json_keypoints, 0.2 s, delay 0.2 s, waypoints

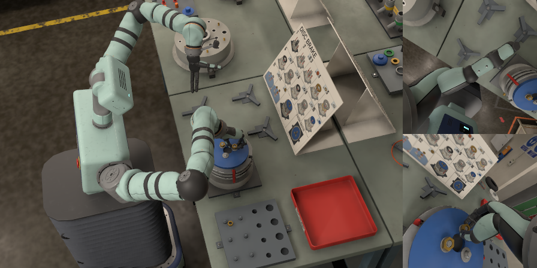R 496 -128 1032, 0 0 -100, 98 -19 0, 14, tips 13 25 104, 17 52 106, 4 52 105. L 419 112 1112, -21 -89 -41, 9 -44 89, 71, tips 101 -4 42, 19 -89 104, 4 -85 108. Base. Camera 246 -1159 2545, 8 59 -80, 97 -23 -7
{"right": {"points": [496.3, -128.5, 1151.5, 479.7, -125.0, 1031.5, 513.3, -131.5, 1031.6], "thumb": [12.7, 25.2, 104.4], "index": [17.4, 52.0, 105.6], "middle": [3.7, 52.0, 105.0]}, "left": {"points": [444.0, 218.1, 1161.8, 423.1, 91.8, 1152.8, 415.1, 131.8, 1071.3], "thumb": [100.8, -3.5, 42.3], "index": [19.2, -89.4, 104.0], "middle": [3.9, -85.4, 107.8]}, "base": [0.0, 0.0, 0.000]}

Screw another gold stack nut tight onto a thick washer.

{"right": {"points": [496.4, -128.7, 1151.1, 487.5, -124.4, 1031.1, 505.7, -132.6, 1031.1], "thumb": [13.7, 34.2, 101.4], "index": [17.4, 46.0, 103.6], "middle": [3.7, 50.5, 104.8]}, "left": {"points": [443.8, 219.0, 1161.8, 422.9, 92.6, 1153.0, 414.9, 132.7, 1071.2], "thumb": [101.0, -3.7, 42.1], "index": [19.1, -89.9, 104.0], "middle": [3.8, -86.2, 107.1]}, "base": [-0.6, -0.3, 0.000]}
